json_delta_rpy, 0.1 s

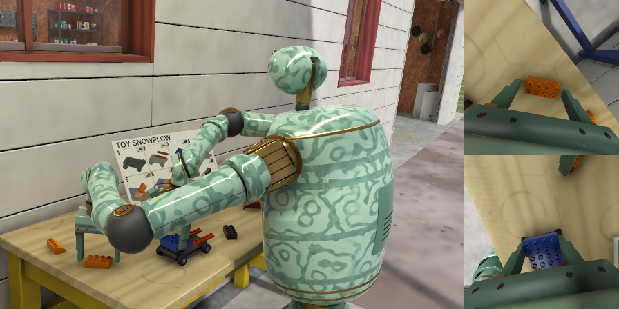R 379 190 58, 3 16 -99, 99 -17 0, 63. L 512 326 26, 1 1 -100, 87 49 1, 83. Base. Camera -250 1097 590, 44 -86 -25, -88 -47 8

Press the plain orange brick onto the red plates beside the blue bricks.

{"right": {"grip": 0.45}, "left": {"position": {"x": 0.1, "y": 0.1, "z": -2.0}}}
